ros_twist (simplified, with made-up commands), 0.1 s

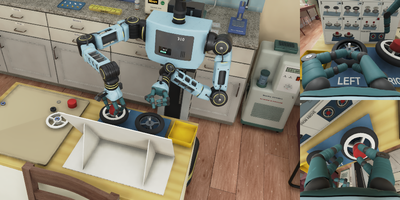R 495 -169 136, -8 4 -100, -48 -88 1, 35, tips 18 -25 131, 19 26 131, -19 25 131, -19 -26 131. L 395 -7 117, 95 0 -32, 0 -100 0, 0, tips 1 -1 132, 19 -13 106, -19 -12 106, -19 12 106. Base. Camera 1495 290 1112, -73 -21 -64, -31 95 4

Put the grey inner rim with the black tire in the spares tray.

right_twist: {linear: {x: -0.047, y: 0.216, z: -0.006}, angular: {x: 0.02, y: 0.01, z: 0.72}}
right_gripper: {position: 0.035}
right_thumb: {thumb_x: 0.000, thumb_y: 0.000, thumb_z: 0.000}
right_index: {index_x: 0.000, index_y: 0.000, index_z: 0.000}
right_middle: {middle_x: 0.000, middle_y: 0.000, middle_z: 0.000}
right_ring: {ring_x: 0.000, ring_y: 0.000, ring_z: 0.000}
left_twist: {linear: {x: 0.000, y: 0.000, z: 0.000}, angular: {x: -0.01, y: -0.04, z: 0.01}}
left_gripper: {position: 0.000}
left_thumb: {thumb_x: 0.000, thumb_y: 0.000, thumb_z: 0.000}
left_index: {index_x: 0.000, index_y: 0.000, index_z: 0.000}
left_middle: {middle_x: 0.000, middle_y: 0.000, middle_z: 0.000}
left_ring: {ring_x: 0.000, ring_y: 0.000, ring_z: 0.000}
cmd_vel: {linear: {x: 0.000, y: 0.000}, angular: {z: 0.00}}
